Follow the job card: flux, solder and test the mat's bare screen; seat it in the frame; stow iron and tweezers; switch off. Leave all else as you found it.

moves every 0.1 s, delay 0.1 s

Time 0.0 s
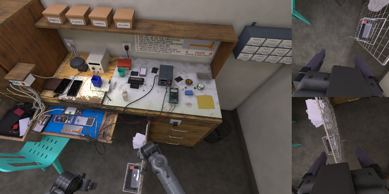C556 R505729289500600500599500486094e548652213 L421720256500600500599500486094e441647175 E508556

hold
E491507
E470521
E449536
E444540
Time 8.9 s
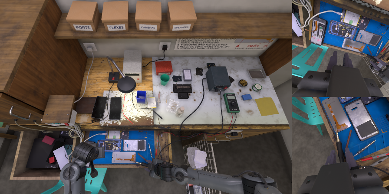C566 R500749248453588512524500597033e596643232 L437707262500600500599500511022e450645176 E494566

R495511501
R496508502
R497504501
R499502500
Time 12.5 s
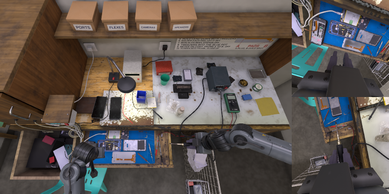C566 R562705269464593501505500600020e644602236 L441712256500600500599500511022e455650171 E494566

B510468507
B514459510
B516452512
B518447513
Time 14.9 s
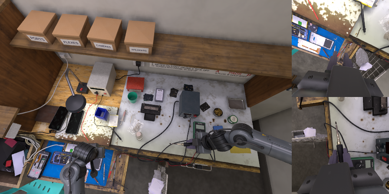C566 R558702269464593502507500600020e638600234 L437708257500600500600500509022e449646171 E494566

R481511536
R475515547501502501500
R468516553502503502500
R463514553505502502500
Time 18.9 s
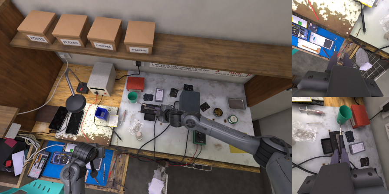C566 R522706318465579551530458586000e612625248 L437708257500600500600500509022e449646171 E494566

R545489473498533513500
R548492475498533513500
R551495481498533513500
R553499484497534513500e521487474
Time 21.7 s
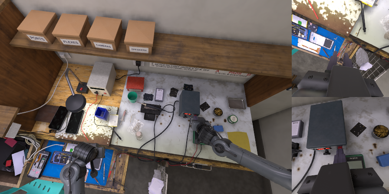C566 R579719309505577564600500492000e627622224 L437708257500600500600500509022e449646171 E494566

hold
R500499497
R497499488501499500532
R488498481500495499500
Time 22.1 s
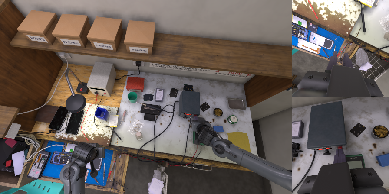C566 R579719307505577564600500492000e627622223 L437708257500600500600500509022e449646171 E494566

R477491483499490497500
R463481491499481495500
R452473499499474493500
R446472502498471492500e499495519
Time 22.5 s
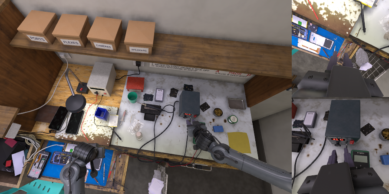C566 R563711303494578563598492519032e628620224 L437708257500600500600500509022e449646171 E494566

R444476506497470492500e495498524
R446484513497469492500
R448492520497469492500
R449501527497469493500
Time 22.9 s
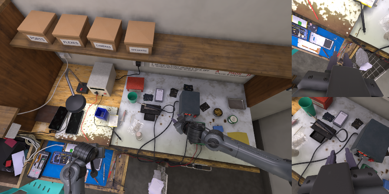C566 R539704309476582552577483562032e622622236 L437708257500600500600500509022e449646171 E494566

R451507532497470493500
R455510533498472493500
R461511530498475494500
R472508521498482495500
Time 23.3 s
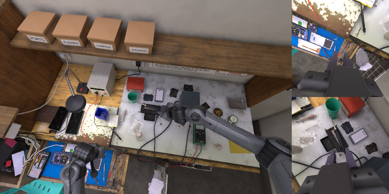C566 R520708323466586537542479588032e604627255 L437708257500600500600500509022e449646171 E494566

R483504513499489497500
R493503505499495498500
hold
R500500501500500500500
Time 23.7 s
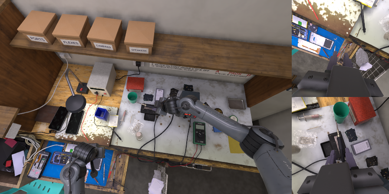C566 R515709326465588532531479593032e598626260 L437708257500600500600500509022e449646171 E494566

hold
hold
hold
hold
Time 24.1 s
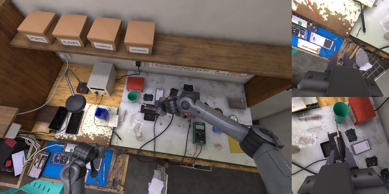C566 R515709327465588532531479593032e598626260 L437708257500600500600500509022e449646171 E494566

L502500503501501500500
L506499510502504499500
L512497519504509499500
L520494529507514498500
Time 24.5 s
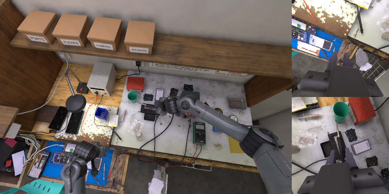C566 R515710327465588532531479593032e598626260 L440708262501600503600499501022e448647173 E494566

L526492536509518498500
L533489542510523498500
L539486547512527499500e489507525
L545483549514531499500e486506527
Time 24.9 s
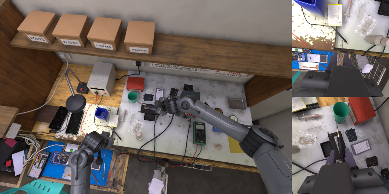C566 R515709327465588532531479593032e598626260 L455703280507598517595499467022e444650183 E494566

L550482547516535501500e484505532
L554480545517538503500e482504536
Re501498502 L556480540517540504500e482502540
L557481533517542506500e481498542
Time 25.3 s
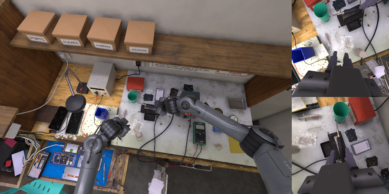C566 R515709327465588532531479593032e598626260 L478694299519592534562516423022e436652200 E494566

L554485526518544509500e479495543
L549491518517545511500e478492543
L541498512516545513500e478489543
L533504507516544515500
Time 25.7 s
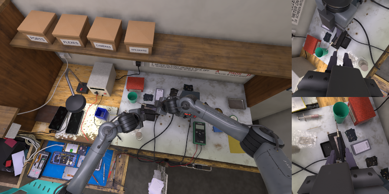C566 R515709327465588532531479593032e598626261 L500690308529587540496543410022e427648219 E494566

L521511503515543517500
L508518501513541518500e476480538
L496523501512539518500e476477536
L484526502510537519500e476476533
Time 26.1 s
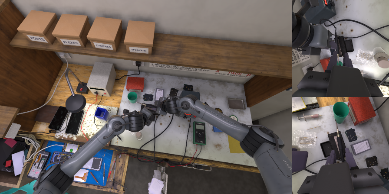C566 R515709327465588532531479593032e598626261 L505698309531586540434550443022e417640236 E494566

L474527502508534519500e478475530
L466526504506530519500e480474526
L459524506505527518500e481474522
L455521508504525517500e482476518
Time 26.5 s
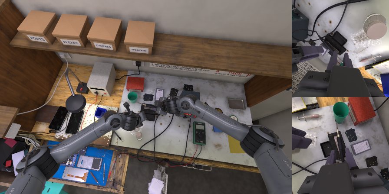C566 R515709327465588532531479593032e598626261 L490709311523590536405530487022e408628248 E494566

L454518508503521515500e484478515
L456515507502518514500e486479513
L459511507501515512500e489482511
L465508506500511510500e491485508
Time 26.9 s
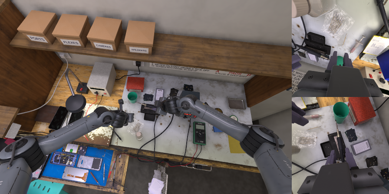C566 R515709327465588532531479593032e598626261 L471716314514593534402508517022e401619254 E494566

L472505505500508507500e494488506
L480503504500506505500
L488501502500503503500
hold
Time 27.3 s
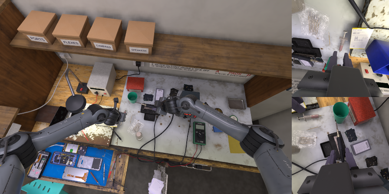C566 R515710327465588532531479593032e598626261 L461718316509594533403500526022e399615256 E494566

hold
L501500500
hold
L500502500
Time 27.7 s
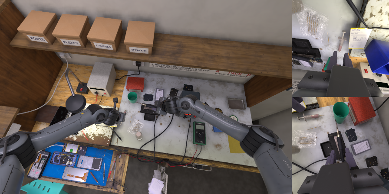C566 R515710327465588532531479593032e598626261 L461718316509594533403500526022e399615256 E494566

L501508503500501500500
L502516505
L503524508
L504528509
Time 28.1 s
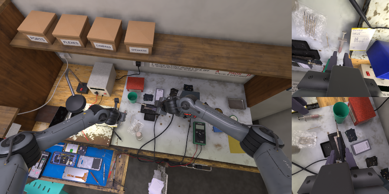C566 R515710327465588532531479593032e598626261 L462725318509594533404500527022e404618257 E494566

L503523508500501500500
L502516506
L500512504
L501510503
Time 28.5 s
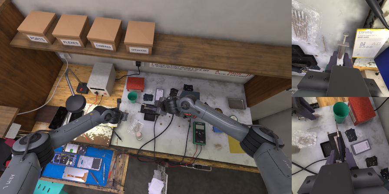C566 R515710327465588532531479593032e598626261 L463733321510594533404500527022e411622258 E494566

hold
L500501501
hold
L499500500500500500493
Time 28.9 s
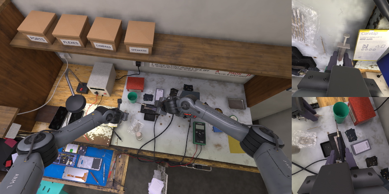C566 R515710327465588532531479593032e598626261 L463734322510594533404500527022e412622258 E494566

hold
L500500500500500500493
L500500500500500500493
hold
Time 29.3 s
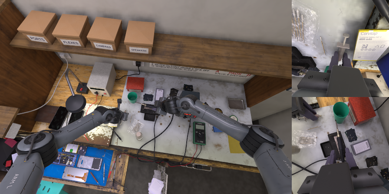C566 R515710327465588532531479593032e598626261 L463734322510594533404500528016e412622258 E494566

L500500500500500500493
hold
hold
L500489500
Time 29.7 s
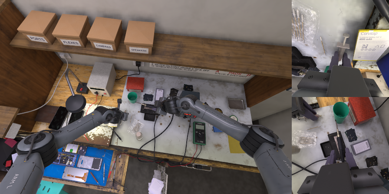C566 R515710327465588532531479593032e598626261 L463734322510594533404500528016e412622258 E494566

L500475500
L500459501
L500449498499499500500
L501449489497494499500
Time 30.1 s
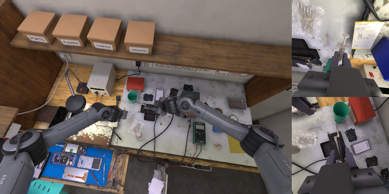C566 R515709327465588532531479593032e598626261 L463718321509594533404500527016e403615258 E494566

L503458478493488496500
R500500499 L505474469488480493500
L505488463485474492500
L506495459483472491500
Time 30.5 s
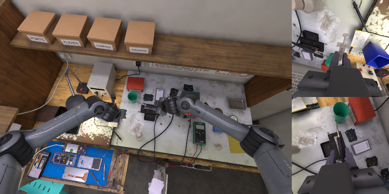C566 R515709327465588532531479593032e598626261 L465705309510597521401511498016e397614255 E494566

L506497456483472490500
L506497456483471490500
L507498456483471491500e491507485
L508497457483472491500
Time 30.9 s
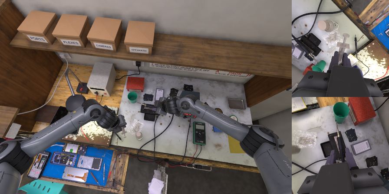C566 R515710327465588532531479593032e598626261 L467703289520598502414518453016e394618249 E494566

L508496458483472490500
L507496457483471490500
L507496458483472490500
L508496460484473491500
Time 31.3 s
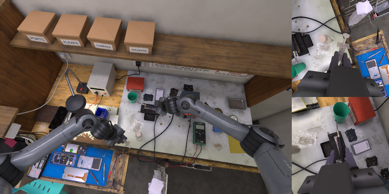C566 R515709327465588532531479593032e598626261 L470701271536593489445511417016e387621237 E494566

L507496465486476492500
L505497474490482494500
L503498484493488496500
L502499493497494498500
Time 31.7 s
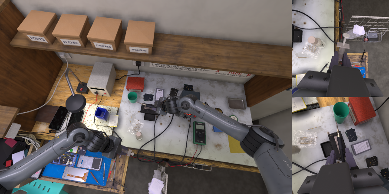C566 R515709327465588532531479593032e598626261 L472700259547587486472500404016e382622226 E494566

hold
hold
hold
hold
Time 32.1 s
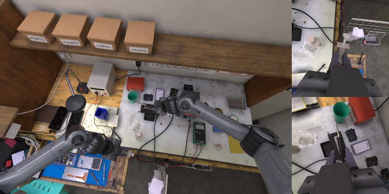C566 R515709327465588532531479593032e598626261 L472700258548587487473500404016e381622226 E494566

hold
hold
hold
hold
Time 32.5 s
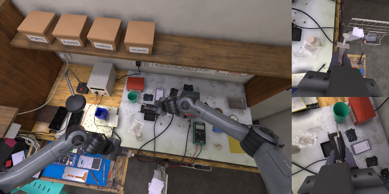C566 R515709327465588532531479593032e598626261 L472700258548587487473500404016e381622226 E494566

hold
hold
hold
hold
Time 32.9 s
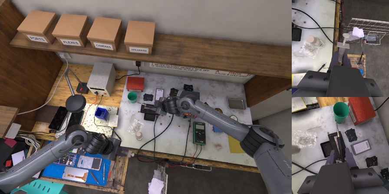C566 R515709327465588532531479593032e598626261 L472700258548587487473500404016e381622226 E494566

hold
hold
hold
hold
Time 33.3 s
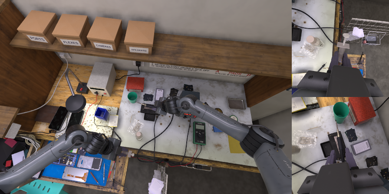C566 R515709327465588532531479593032e598626261 L473700258548587487473500404016e381622226 E494566

hold
hold
hold
hold
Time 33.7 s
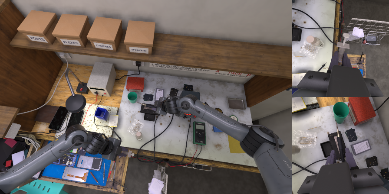C566 R515709327465588532531479593032e598626261 L472700258548587487473500404016e381622226 E494566

hold
hold
hold
hold
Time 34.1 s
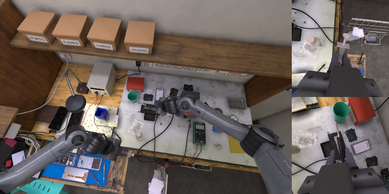C566 R515709327465588532531479593032e598626261 L472700258548587487473500404016e381622226 E494566

hold
hold
hold
hold
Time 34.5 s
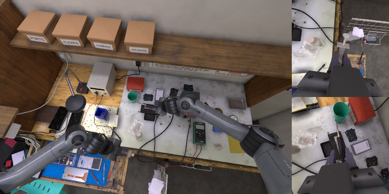C566 R515709327465588532531479593032e598626261 L472700258548587487473500404016e381622226 E494566

hold
hold
hold
hold
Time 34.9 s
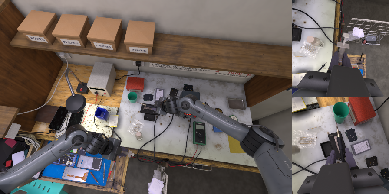C566 R515709327465588532531479593032e598626261 L472700258548587487473500404016e381622226 E494566

hold
hold
hold
hold
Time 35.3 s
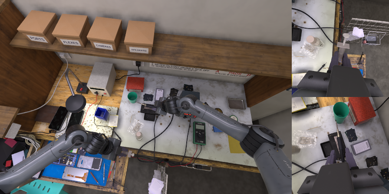C566 R515709327465588532531479593032e598626261 L472700258548587487473500404016e381622226 E494566

hold
hold
hold
hold
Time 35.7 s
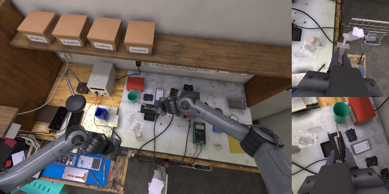C566 R515709327465588532531479593032e598626261 L472700258548587487473500404016e381622226 E494566

hold
hold
hold
hold
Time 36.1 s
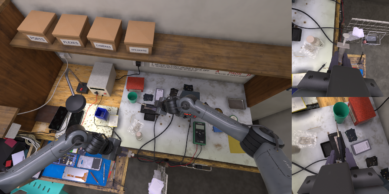C566 R515709327465588532531479593032e598626261 L472700258548587487473500404016e381622226 E494566

hold
hold
hold
hold
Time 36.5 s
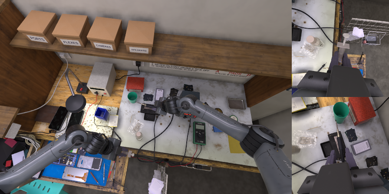C566 R515709327465588532531479593032e598626261 L472700258548587487473500404016e381622226 E494566

hold
hold
hold
hold
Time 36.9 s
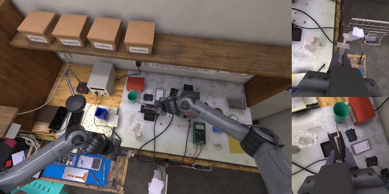C566 R515709327465588532531479593032e598626261 L472700258548587487473500404016e381622226 E494566

hold
hold
hold
hold
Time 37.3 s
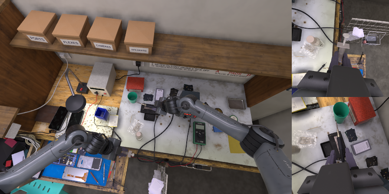C566 R515709327465588532531479593032e598626261 L472700258548587487473500404016e381622226 E494566

hold
hold
hold
hold
